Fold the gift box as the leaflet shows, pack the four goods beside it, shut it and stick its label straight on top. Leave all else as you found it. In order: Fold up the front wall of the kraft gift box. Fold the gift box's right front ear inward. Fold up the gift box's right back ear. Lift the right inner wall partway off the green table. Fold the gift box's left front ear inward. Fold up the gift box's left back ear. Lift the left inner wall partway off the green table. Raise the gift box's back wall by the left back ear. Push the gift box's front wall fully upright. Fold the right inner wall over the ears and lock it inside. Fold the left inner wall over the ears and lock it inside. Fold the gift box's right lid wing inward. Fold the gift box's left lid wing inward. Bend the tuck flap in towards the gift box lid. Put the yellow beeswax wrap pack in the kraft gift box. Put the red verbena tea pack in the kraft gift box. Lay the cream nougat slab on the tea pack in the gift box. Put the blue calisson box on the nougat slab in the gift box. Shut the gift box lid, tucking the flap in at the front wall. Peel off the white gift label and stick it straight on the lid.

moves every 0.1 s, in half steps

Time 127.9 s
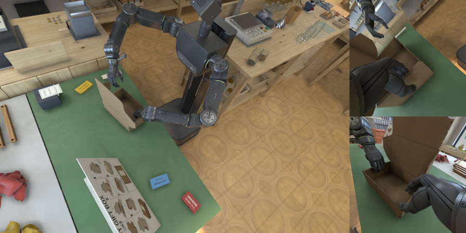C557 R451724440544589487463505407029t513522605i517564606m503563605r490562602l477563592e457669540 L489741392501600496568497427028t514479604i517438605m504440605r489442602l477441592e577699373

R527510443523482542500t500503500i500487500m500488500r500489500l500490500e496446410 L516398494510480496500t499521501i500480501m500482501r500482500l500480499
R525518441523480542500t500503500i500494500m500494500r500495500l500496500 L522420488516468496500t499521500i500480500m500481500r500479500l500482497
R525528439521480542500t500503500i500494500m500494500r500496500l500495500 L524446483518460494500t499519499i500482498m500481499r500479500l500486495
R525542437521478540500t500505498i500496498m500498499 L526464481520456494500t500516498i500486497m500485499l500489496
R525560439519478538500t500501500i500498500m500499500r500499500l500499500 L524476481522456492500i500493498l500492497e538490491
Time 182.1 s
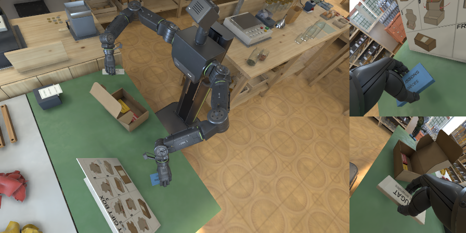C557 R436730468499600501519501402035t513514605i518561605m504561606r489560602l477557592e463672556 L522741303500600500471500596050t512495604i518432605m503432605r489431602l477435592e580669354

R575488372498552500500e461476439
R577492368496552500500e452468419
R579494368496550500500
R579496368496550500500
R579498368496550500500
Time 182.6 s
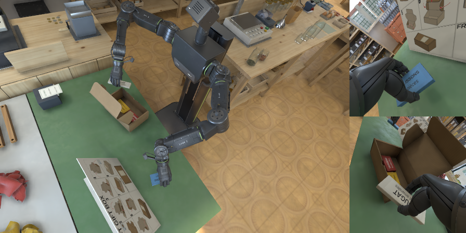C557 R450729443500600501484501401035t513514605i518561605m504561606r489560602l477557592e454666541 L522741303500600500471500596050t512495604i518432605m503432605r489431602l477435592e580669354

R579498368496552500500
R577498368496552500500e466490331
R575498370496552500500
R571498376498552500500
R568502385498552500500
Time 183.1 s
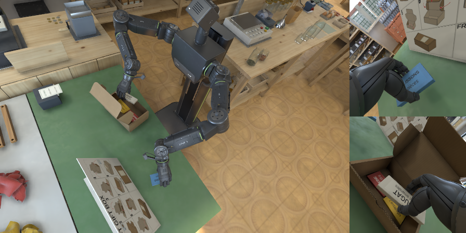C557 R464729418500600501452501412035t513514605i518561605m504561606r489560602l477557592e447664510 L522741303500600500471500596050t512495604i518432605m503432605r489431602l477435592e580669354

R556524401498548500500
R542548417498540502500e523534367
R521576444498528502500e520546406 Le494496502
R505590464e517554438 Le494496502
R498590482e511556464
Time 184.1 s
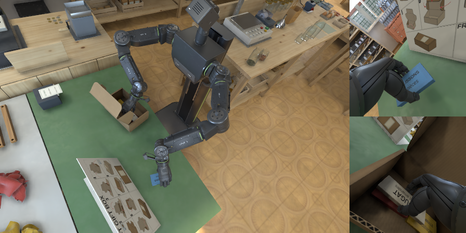C557 R469752403500600500433500425035t513514605i518561605m504561606r489560602l477557592e452678483 L522741303500600500471500596050t512495604i518432605m503432605r489431602l477435592e580668354

hold
hold
hold
Rt500510499i499495499m500497499r501498499 L509484526500506500500
R500498504t500503500i500498500m500499500r500499500 L517470552500512500500
R500478504t500499500i500501500m500501500r500501500l500501500 L528454581500520500500
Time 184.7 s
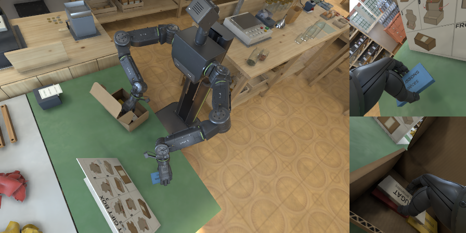C557 R469752403500600500433500425035t513513605i517561605m504561606r489560602l477557592e452679483 L523740305500600500473500596050t512495604i518432605m503432605r489431602l477435592e583667353

R502450504t500499500i500502500m500502500r500502500l500502500 L530446603500526500500
R504416508t500499500i500502500m500502500r500502500l500503500 L525444622500530500500
R508394516t500498500i500503500m500503500r500503500l500503500e494436522 L511450634500534500500e556474503
R503390538500496500500t500495500i500506500m500507500r500508500l500508500 L491460638500534500500e524470505
R495398564500492500500t500494500i500508500m500509500r500510500l501512500 L473472641500536500500e492462506
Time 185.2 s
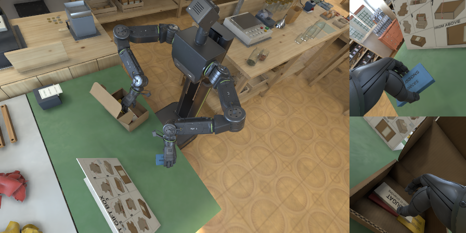C557 R470738405500600500434500425043t513510605i518565606m504565606r489565602l477562592e450670487 L526730327500600499492501600050t512495604i518432605m503432605r489431602l477435592e596661354

R480428592500488500500t500497500 L459482639502534500500e462460507
R468456615500484500500 L449490639502534500500e436452511
R461480629502480498500r501501500l500503500 L443494637502534498500e422452514
R453490631502478498500l499502500 L441498635502534498500e406448522
R443494627500478498500 L441498633502534498500e401452528
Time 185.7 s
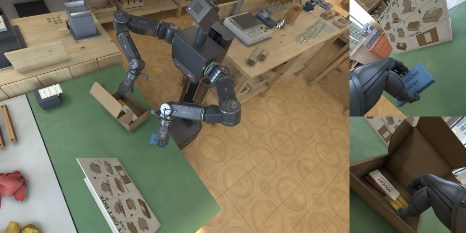C557 R464728425500600500442500418052t513507605i518571606m504572606r489572602l477573592e447664512 L516729353500600500515500599050t512495604i518432605m503432605r489431602l477435592e585652356

R431496620500478500500 L441498633500532500500e393446538
R414494606500478500500 L441498633500532500500t499487499i501506500m500503500e393456542
R402494592500478500500 L441498631500532500500e391456552
R388494574500480500500 L441500631502532500500e391462560
R379494561500480500500 L439500629502534500500e395472564
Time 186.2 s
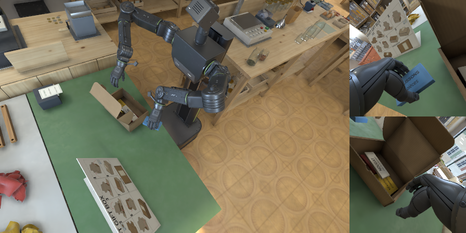C557 R447727446500600500455500411052t513507605i518571606m504572606r490572602l477573592e454666540 L504728379500600499536501593050t512494604i519432605m503431606r489431602l477435592e564643364

R377494551500480502500 L433500623502534500500e403486562
R381494545500480502500 L425500618502536500500e409500560
R399494536500484502500 L408498596502536500500e419516552
R419494528500488502500 L394502574502536502500e429532542
R448496517500492502500 L389516544502532502500t501487499i499507499
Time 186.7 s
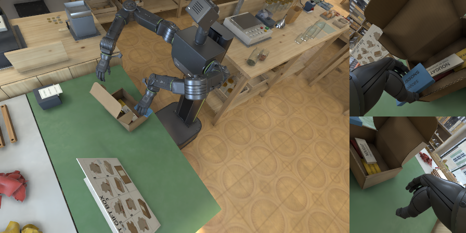C557 R426727454501600500465500406052t513507605i518571606m504572606r490572602l477573592e456667545 L490729399501600500555500584050t512494604i519432605m503431606r489431602l477435592e547643376

L394534520500526502500
L420558502500518502500e456580507
L448576491e468590497
L474580489
L490572488
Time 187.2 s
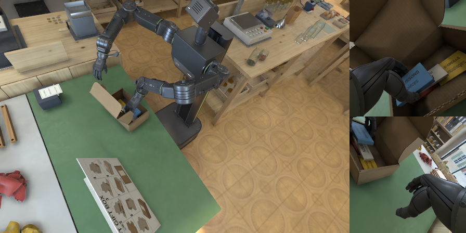C557 R421727455500600500468500405052t513507605i518571606m504572606r490572602l477573592e456667545 L472739402501600500566499575050t512494604i518432605m503431606r489431602l477435592e538656378

L498560492e492560494
L500548494e500556490
L502532496e502548490
hold
hold
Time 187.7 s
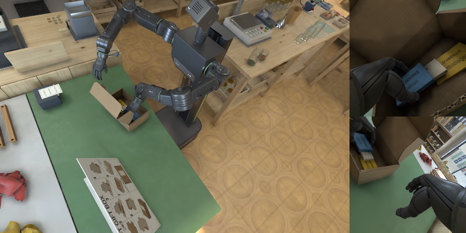C557 R421727455500600500468500405052t513507605i518571606m504572606r490572602l477573592e456667545 L471748401500600500567500575050t512495604i518432605m503431606r489431602l477435592e537666377

hold
R502498500 L504502500
hold
L502498500
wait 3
R506472496t499498500i500503500m499502500r500502500l500503500 Lt501489500i500506500
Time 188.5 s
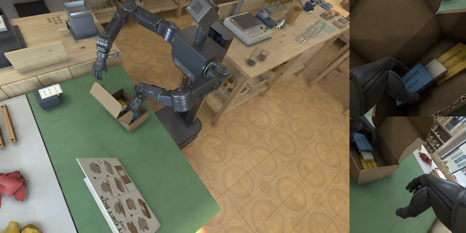C557 R421727455500600500468500405052t513507605i518571606m504572606r490572602l477573592e456666545 L471748401500600500567500575050t512495604i518432605m503431605r489431602l477435592e537666376

R506442492502502500500t499492500i500508500m499508500r500508500l500507498 L504496500t500495500i500502500m500501500r500501500
R508406486502504498500t500487500i500513500m500513500r500513500l500510496 L504474500t500501500i500499500m500499500r500499500
R510380480502506498500t500485498i500513499m500515499r500513500l500512494 L506448502t500501500i500499500l500499500
R514366478504506498500i500508499l500507497 L516412506t500502500i500498500m500498500r500498500l500497500e520446490
R513360476504506498500i500505498r500506500l500506497 L532390511504502502500t500502500i500498500m500497500r500497500l500496500e534424485
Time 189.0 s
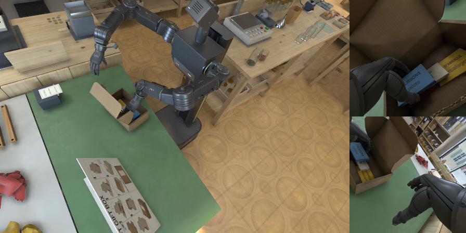C557 R422707452501600501465502406080t513491603i518587605m503588605r490587602l477586587e456662544 L472740402500600500566500575054t512497604i518430605m503430606r489430602l477433592e539662375

R515358474504506498500i500503499m500502500e495444466 L568402509512504506500t500504500i500495500m500495500r500494500l500494500e563420465
R515360468504508498500l500502499e495438456 L602428500522504510500t500505500i500492500m500492500r500492500l500490499e597440440
R523368449506510498500 L622460485530506515500t500503500i500493500r500493500l500491499e630470419
R530384429508512496500 L619480471538506519500
R538410405510514496500 L581492454542508521500t500499500l500496499
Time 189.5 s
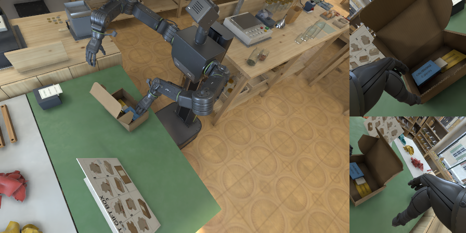C557 R425684445503600504460505409080t513490603i518589604m503590605r490590602l477588586e455651535 L488729401492599514569495572067t512501604i518422605m503422606r489421602l477422591e558652364

R544438387510516494500 L535498441544508521500
R547466375510518494500 L497500438538506517500
R549484367510520494500e505448360 L481500444530504515500
R551496365510520496500e513454356 L481498462
R553500365510520496500e523464351
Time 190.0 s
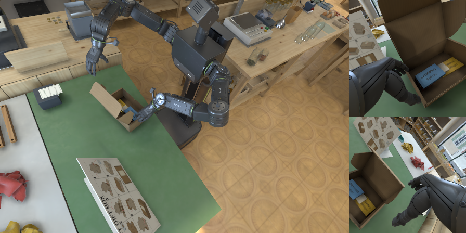C557 R434676419509599512449515416080t513490603i518589604m503590605r490590602l477588586e454639510 L490728391482591538573486567066t512500604i518422605m503421606r489421602l477421590e576658356

R555504367510520496500e531476347 L498498492
R553510369510520494500e539490347
R549526375510520494500
R544542385510518494500e547514363
R536552409508514496500e544516387
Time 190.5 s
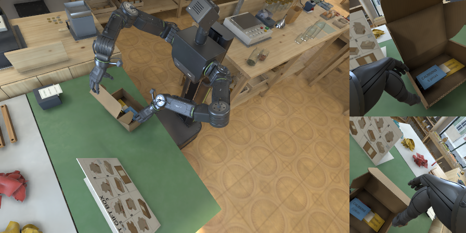C557 R444681394516597518439524425080t513490603i518589604m503590605r490590602l477588586e461637481 L490728390482591538573486567066t512500604i518422605m503421606r489421602l477421590e577658356

R527552433506512498500e536518417
R515538464
R508520484
hold
hold
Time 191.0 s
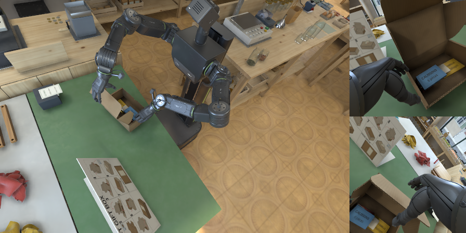C557 R447686387517597520436526428080t513490603i518589604m503590605r490590602l477588586e466639471 L490728390482591538573486567066t512500604i518422605m503421606r489421602l477421590e577658356

hold
hold
hold
R500500504
R500500506 L500500504
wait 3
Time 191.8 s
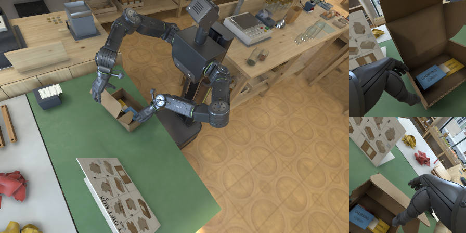C557 R446687387517597520436526428080t513490603i518589604m503590605r490590602l477588586e465639471 L489728391482591538573486567066t512500604i518422605m503421606r489421602l477421590e577658356

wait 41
R500504504 L500502504t501495500i500504500m500504499r500504500l500504501
R502508504 L500504502t501489500i500510500m500509499r500509500l500510501
R502514504500500498500 L500508502t500486500i500512500m500512500r500512500l500512501
R502518504502500498500 L502508502t500487500i500512500m500512500r500512500l499510500
R502522502 L502510502t500488500i500512500m500512500r500512500l499509499
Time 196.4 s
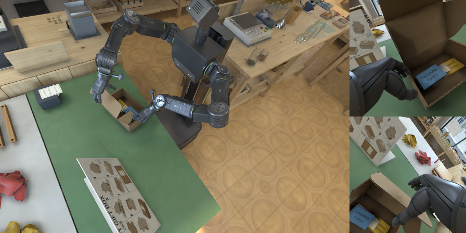C557 R446689388518596520436527428080t513490603i518589604m503590605r490590602l477588586e465640471 L489730391482591538573486567039t513486604i518435605m503434605r489434602l477435592e576659356

R502524502502500498500 L502510502t500490500i500512500m500512500r500512500l500511500
R502526504502500498500 L502510502500502500500t500491500i500512500m500512500r500512500l500510500
R502524504 L500510502t500491500i500505500m500505500r500506500l500505500
R502524504502502498500 L500510502t500498500i500504500m500505500r500505500l500503500
R502522504 L500510502t500497500
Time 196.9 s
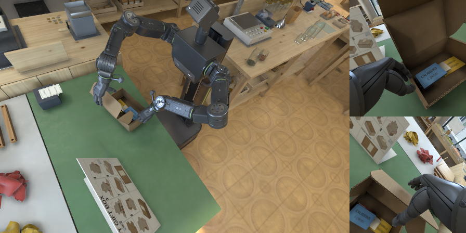C557 R447694388519596521436528428080t513490603i518589604m503590605r490590602l477588586e464642471 L489732391482591539573486566016t513475604i518447605m503447605r489446602l477445592e576660355

R502522504 L502510502i500502500m500501500
R502520504 L502510502t501491497i499506498m500502499
R504518506 L502510502t500499500i500501500m500501500
R504516506 L502508502t500494498i500503499m500502499
R504514506 L502508502t499503502i500497501m500500501e492500502
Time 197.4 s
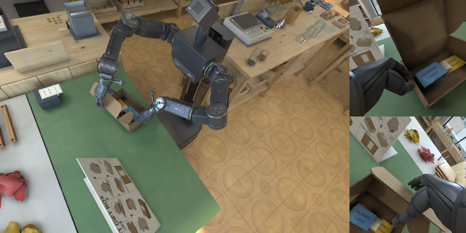C557 R447698388519596521436529429080t513490603i518589604m503590605r490590602l477588586e463644471 L489734391482591539574486566009t513471603i518450605m503449605r489448602l477446592e576662355

R502514506 L500508502t500502501
R502514506 L500512502
R504512506 L500516502t500501500
R514506518e498492510 L502520502
R527498529e497480524 L502522502
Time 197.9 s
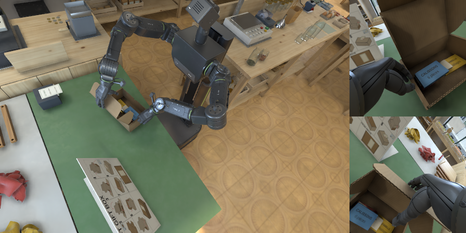C557 R448700390519596521436529429080t513490603i518589604m503590605r490590602l477588586e462644472 L489736390481590538574487566011t513473604i518450605m503448606r489448602l477446592e575663355

R537494543e493472536 L504522504
R545492551e491470544
R549494559e491470550 Li500497501
R555496563e493470552
R559502567i500499501e493472552 Li500496502
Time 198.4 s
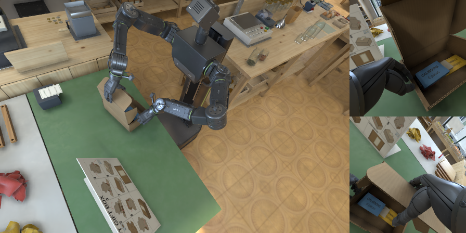C557 R457699400519596521436528429080t513490603i518590604m503590605r490590602l477588586e461637481 L489736390480590538574488567010t513473604i518451604m503448606r489448602l477446592e575663355

R559508567e493476550 Li499495502
R559518567i500498501e493482546 Li499494503
R555528563e495488540
R547542553 Li499494503
R535556541498498502500 Li499493503
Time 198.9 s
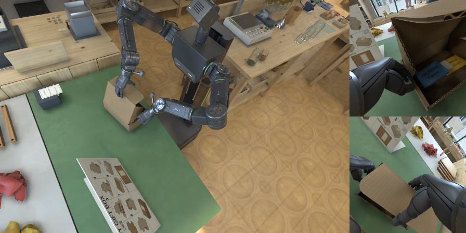C557 R468704412519596521436528429080t513490603i518589604m503590605r490590602l477588586e460633490 L489736390480590538574488567011t513473604i518451605m503448606r489448602l477446592e575663355

R523562528492500508500
R514564518484500514500 Li499492502
R508560510478500520500e488518502
R502556502474500523500e482534500 Li499491502
R496554494474498523500 Li499491502
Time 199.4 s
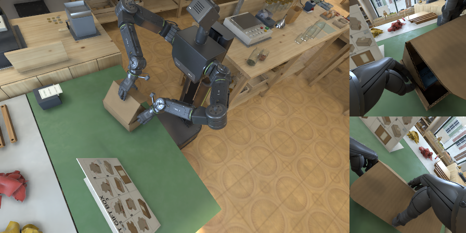C557 R470716414507599509433511426080t513489603i518589604m503590605r490590602l477588586e458636492 L489736390480590538574488566011t513473604i518450605m503448606r489448602l477446592e575663355

R492554488476498519500m500498500 Li498491502
R488554486478500516500 Li498490502
R488554486482500514500
R492546490484500514500 Li499490503
R496536494486500512500 Li499489503
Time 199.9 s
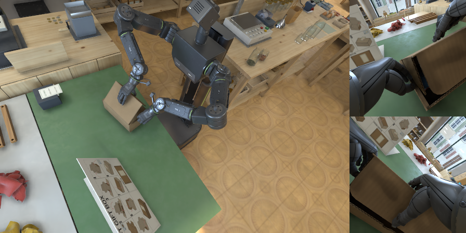C557 R468725411496600496434494425080t513489603i518589604m503589605r490590602l477588586e455644490 L489736391480590538574488566011t513473604i517450604m503448606r489448602l477446592e575664355

R498524496t500502500
R498514498
Rt501503501m500499501 Li500488503
Rt501501501m500498501r500498500l500499501
Rt501504502i500497501m500497501r500493500l500495503
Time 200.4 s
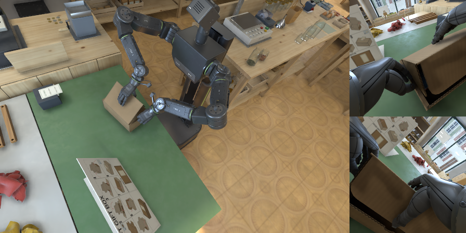C557 R468727411493600493434490426080t512488602i518589604m503589605r490589602l477587586e454647489 L489736390480590538574488566011t513473604i517450605m503448606r489448602l477446592e575663355

Rt501507502i500496501r500494500 Li500487503
Rt501508502m500497500
Rt501508502i500496501m500496500r499500500l500498501
Rt501509503i500493502m500493500r500499500l500496502 Li500486503
Rt500506502i500494501
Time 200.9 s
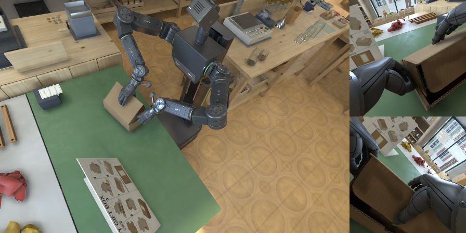C557 R467727411493599492434490426080t512492604i518587605m503587605r489586602l476581589e454647489 L489736390480590538574488566011t513473604i518450605m503448606r489448602l477446592e575663355

Rt500504501i500495501m500494500
Rt500503501 Li499485503
R500502502500500500500t501502500i500497501m500496500
R502508504496500504500t501501501
R504516508490500510500e486538506 Li499484503
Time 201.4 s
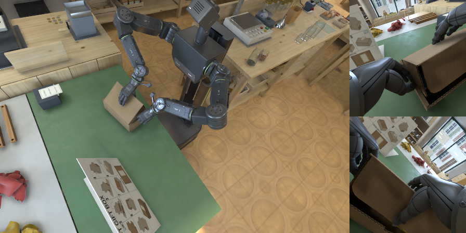C557 R468728411492599491434488426080t512490603i518587605m503587604r490585602l477579590e454648489 L489736390480590538574488566011t513473604i518450605m503448606r489448602l477446592e575663355

R506526512486500514500e480552510
R508530514484500514500t500503501e484554504
R516526522486500510500e490540502
R525520529492500506500t500503501m500496501 Li499484503
R531514537502500498500i500496501 Li499483503
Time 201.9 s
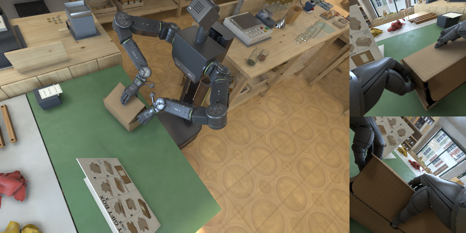C557 R470731414484597482436476427080t513490603i517590604m503590604r489587601l477579590e451655490 L489736391480590538574488566011t513473604i518450605m503448606r489448602l477446592e575663355

R533512539512500490500t499503501i500493502m501493501
R535514539522500482500t499507502i500489503m501490502
R533516535527500475500t498508502i501487504r501496501
R531524533529498475500t500508502i501487504r500496501
R527536529528498477500m501487502 Li499482502
